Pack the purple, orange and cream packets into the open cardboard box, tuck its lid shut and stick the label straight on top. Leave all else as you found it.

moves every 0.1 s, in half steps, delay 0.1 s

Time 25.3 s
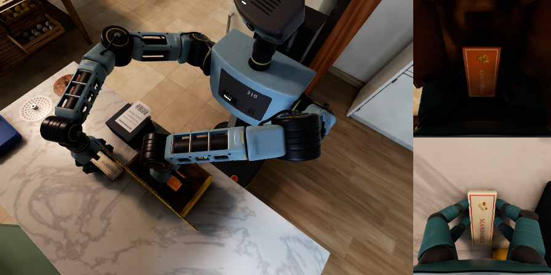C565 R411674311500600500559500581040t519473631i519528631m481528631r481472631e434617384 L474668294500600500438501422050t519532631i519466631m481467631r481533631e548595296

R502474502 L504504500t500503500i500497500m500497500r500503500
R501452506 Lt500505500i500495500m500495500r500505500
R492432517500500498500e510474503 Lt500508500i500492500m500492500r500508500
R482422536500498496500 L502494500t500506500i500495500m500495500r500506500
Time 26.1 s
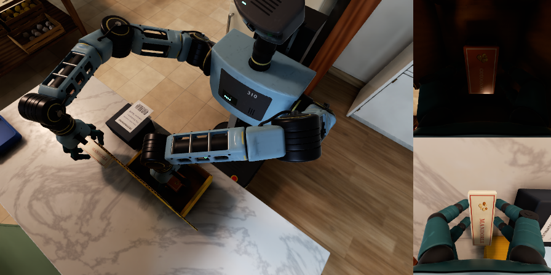C565 R407659319503600500559498581040t519473631i519528631m481528631r481472631e435612390 L474666294500600500438500422064t519540631i519460631m481460631r481540631e549594296

R580428555 L515372508502526504500t500488500i500512500m500512500r500488500
R611434536501498494500 L525364513501554508500t500490500i500512500m500512500r500488500e535468508
R629444514 L540366518500578514500t500497500i500506499m500505499r500494499e555464498
R637450499502500498500 L554374522500590518500t500497500i500504500m500504500r500496500e572464490
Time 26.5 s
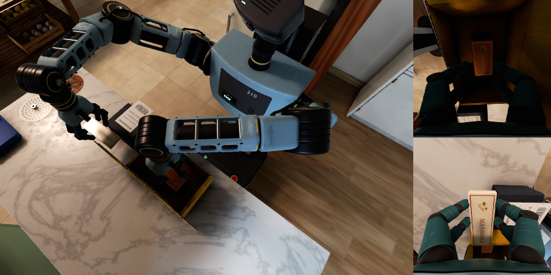C565 R417647329508600500558496582040t519473631i519528631m481528631r481472631e435608401 L475646295498600501429499429034t519524631i519474631m481475631r481525631e553590298

R639460479502502500500 L564386521498596520500t500497500i500505499m500505499r500495499
R639466463502504502500 L567394515494598521500t500492498i500512497m500512497r500488497
R633476444502504504500e532458445 L566402503491600525500t500498499i500504499m500503499r500496499
R626484429502504504500e540458428 L563408493487600525500t500501501i500499501m500498501r500502501
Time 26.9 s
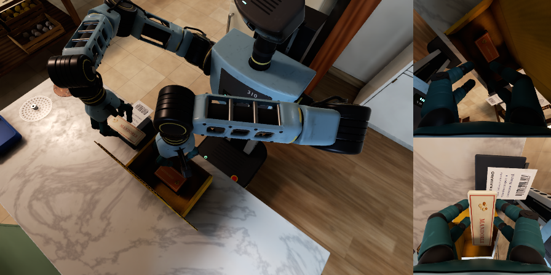C565 R439639327507600500558496581040t519473631i519528631m481528631r481472631e437603401 L483627299488599503404489474022t519519630i519481630m481482630r481518630e566584295

R616494412499504506500e548462411 L559414478485598527500
R607504401499506506500 L554420466483598528500
R596520398499506506500 L549428453483596528500
R581534400499504506500 L545436443481596530500
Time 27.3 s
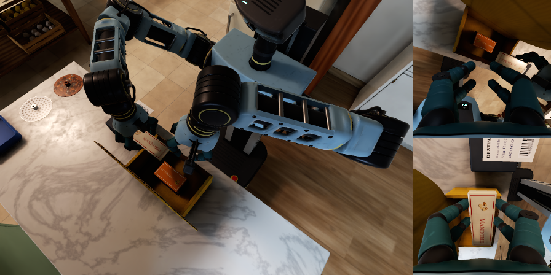C565 R459638312503600501561498579040t519473631i519528631m481528631r481472631e447596384 L494611295473596506411473537023t519520631i519481631m481480631r481519631e581586288

R559548420 L542446432481594530500
R538552446498502504500 L536456426478594532500e532536461
R521540472 L533470417478594534500e528540461
L530484411476594536500
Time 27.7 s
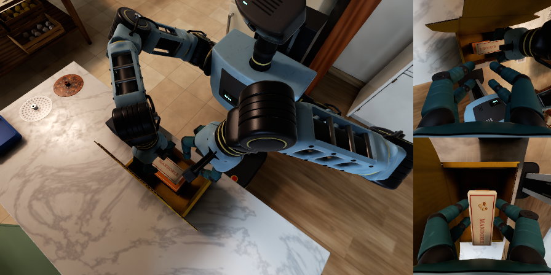C565 R468644300500600501562499579040t519473631i519528631m481528631r481472631e451597374 L499602285463592512443467575023t519520631i519481631m481480631r481520631e585590282

L527504402478592540500
L523526396477590542500
L520556390479588544500
L514580387479586546500
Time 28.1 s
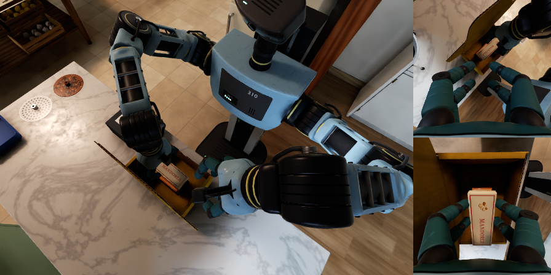C565 R469647298500600500562500578040t519473631i519528631m481528631r481472631e452598372 L503602270453585524496471596023t519520631i519481631m481480631r481520631e589599275

L508600394481580548500
L500608407483572546500
L493600437485556543500e497566474
L488582462488540535500
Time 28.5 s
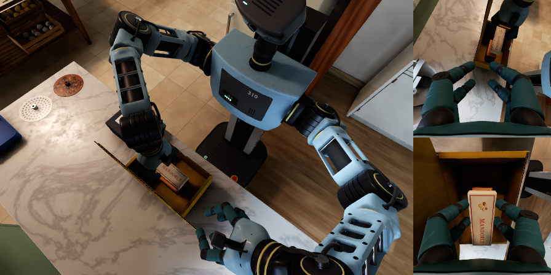C565 R469647298500600500562500578040t519473631i519528631m481528631r481472631e452598373 L505618250446573541550489586023t519520631i519481631m481480631r481520631e590616267

R500498504 L489552487491524523500
hold
hold
hold
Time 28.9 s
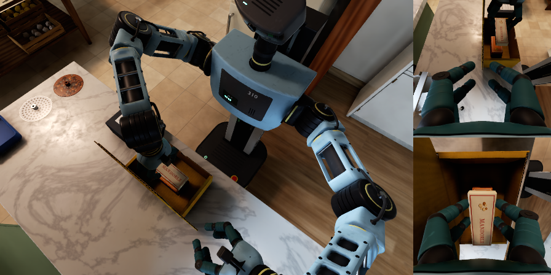C565 R469647298500600500562500578040t519473631i519528631m481528631r481472631e452598373 L503627247443568546562500578023t519520631i519481631m481480631r481520631e590620265

hold
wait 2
L498498504
R498500504 L497498506
L497498506
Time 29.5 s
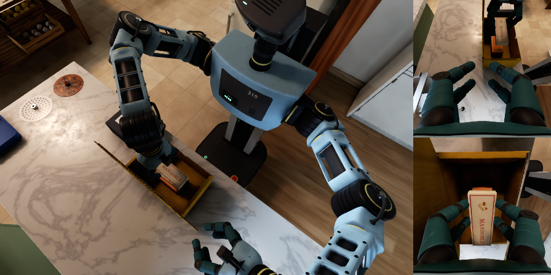C565 R469647298500600500562500578040t519473631i519528631m481528631r481472631e452598372 L503627247443568546562500578023t519520631i519481631m481480631r481520631e590620265

L497498506
R500498504
hold
hold
R500530504
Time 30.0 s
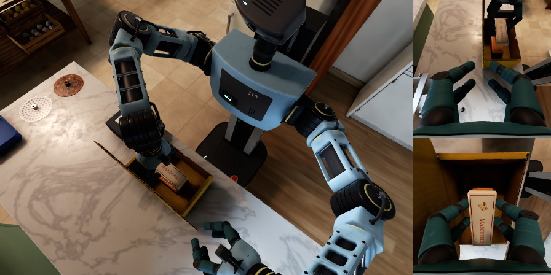C565 R469647298500600500562500578040t519473631i519528631m481528631r481472631e452598373 L502627248443568546562500578023t519520631i519481631m481480631r481520631e590620265

R500560504
R500580504
R500580504
R500566504
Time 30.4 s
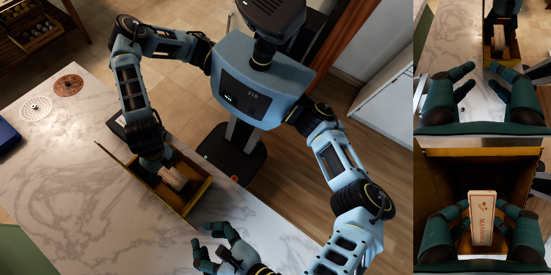C565 R469658298500600500562500578040t519473631i519528631m481528631r481472631e449601372 L502627248443568546562500578023t519520631i519481631m481480631r481520631e590620265

R502550504t500510497i500485496m500485496r500515496
R500528504t500503499i500495499m500495499r500505499
R500514504t500499500i500501500m500501500r500499500
R500504502t500497500i500503500m500503500r500497500
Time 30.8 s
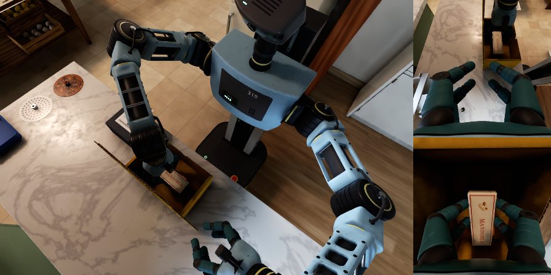C565 R469665298500600500562500578042t519472631i519529631m481529631r481471631e448603372 L502627248443568546562500578023t519520631i519481631m481480631r481520631e590620265

Rt500495500i500505500m500505500r500495500
Rt500492500i500507500m500508500r500493500
R502494502t500494500i500505500m500506500r500495500
R500472502t500497500m500503500e508488501
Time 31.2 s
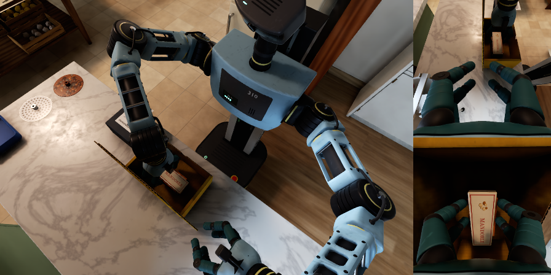C565 R469665298500600500562500578053t519465631i519534631m481534631r481466631e448603372 L502627248443568546562500578023t519520631i519481631m481480631r481520631e590620265

R500444504t500507500i500494500m500493500r500506500e514480504
R499418506498496500500t500512500i500488500m500488500r500512500e515474508
R497404510496486500500t500512500i500488500m500488500r500512500e513474513
R483400526494464501500
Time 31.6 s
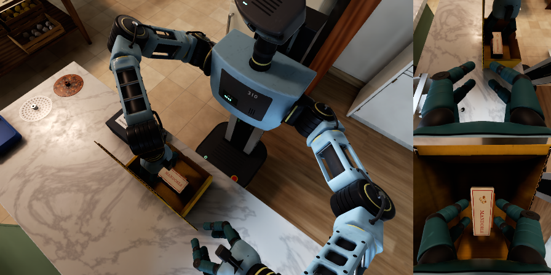C565 R469656298500600500561500579041t519472631i519529631m481528631r481471631e449601373 L502627248443568546562500578023t519520631i519481631m481480631r481520631e590620265

R467400545489442505500i500494499m500493499r500506499
R450402567487422513500t500504501i500495500m500496500r500504500
R439402582484408518500t500503500i500494499m500494499r500506499
R432406589483402524500t500508497i500487496m500487496r500513496
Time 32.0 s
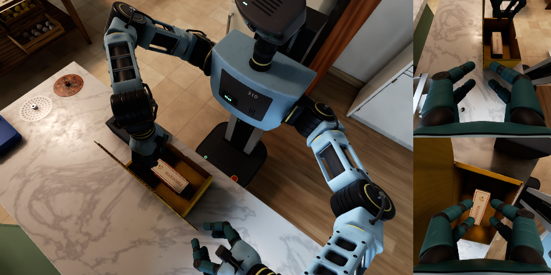C565 R462637307497600491526509596025t519479631i519520631m481520631r481479631e446597385 L502627248443568546562500578023t519520631i519481631m481480631r481520631e590620265

R430410587487398529500t500503499i500496499m500496499r500504499
R429420579489398531500t500499501i500503501m500503501r500497501e475510586
R432426569493398531500
R435434559495396530500
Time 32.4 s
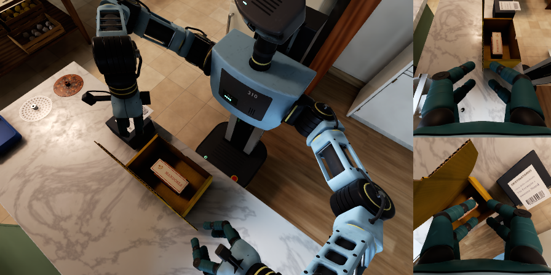C565 R452625318490598480475517595020t519481631i519517630m481517630r481483630e441598397 L502627248443568546562500578023t519520631i519481631m481480631r481520631e590620265

R438440552497396528500
R441448540497396524500
R442454530498394520500
R446462516498394516500e491516505
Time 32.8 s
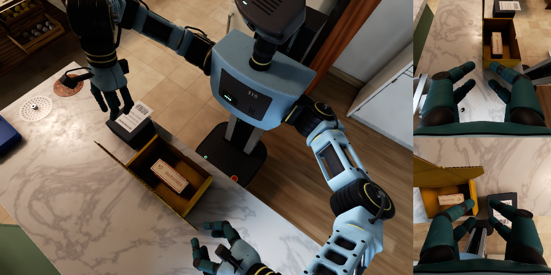C565 R441615326490595471424511564024t519480631i519520631m481520631r481480631e438601406 L502627248443568546562500578023t519520631i519481631m481480631r481520631e590620265

R449470504496394514500e493512491
R453478491495394508500e494510477
R454486479492394503500
R458500461486394498500
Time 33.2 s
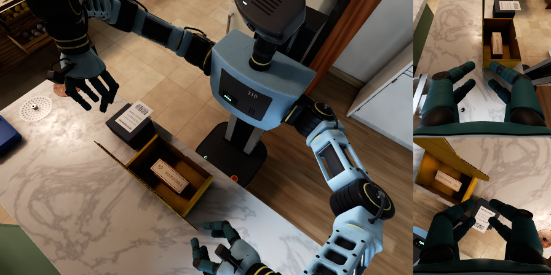C565 R432610326506594467400507502024t519480631i519520631m481520631r481480631e437604404 L502627248443568545562500578023t519520631i519481631m481480631r481520631e590620265

R461512447483394494500
R469528430475396491500
R478542421471400491500
R494552427469416493500
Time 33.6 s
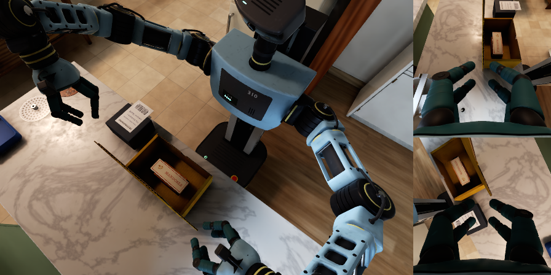C565 R427612317527590467413508451024t519480631i519520631m481520631r481480631e436606395 L502627248443568545562500578023t519520631i519481631m481480631r481520631e590620265

R505554440472434497500
R510538465480460500500
R508520485490480503500
R504506496
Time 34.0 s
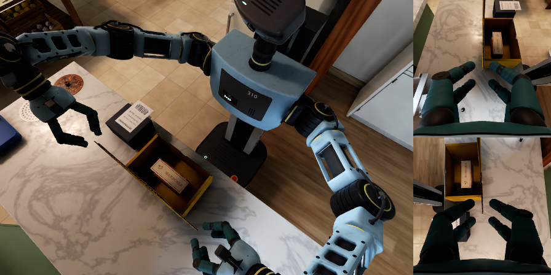C565 R427620308542585467436501423024t519480631i519520631m481520631r481480631e437611384 L502627248443568546562500578023t519520631i519481631m481480631r481520631e590620265

hold
hold
hold
hold
hold
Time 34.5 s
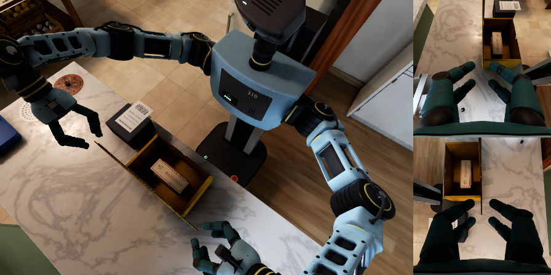C565 R428620307541585467438500422024t519480631i519520631m481520631r481480631e437612384 L502627248443568546562500578023t519520631i519481631m481480631r481520631e590620265

hold
R504498502
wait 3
R510516497 L493512513
R517530490 L483528522
R522544484500498500500 L472540531
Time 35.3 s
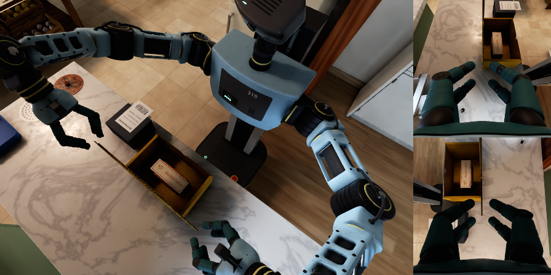C565 R429622306541585467438500422024t519480631i519520631m481520631r481480631e436613385 L501629249443568546562500578023t519520631i519481631m481480631r481520631e591620265

R524546485t500505500i500496500m500495500r500504500 L466544535t500495500i500504500m500505500r500495500
R522542486 L464544532t500493498i500509497m500509497r500491497
R519534490t500502500i500498500m500498500r500502500 L469538529t500496500i500504500m500504500r500496500
Rt500505498i500492498m500492498r500508498 L475532523t500493497i500511496m500510496r500489496
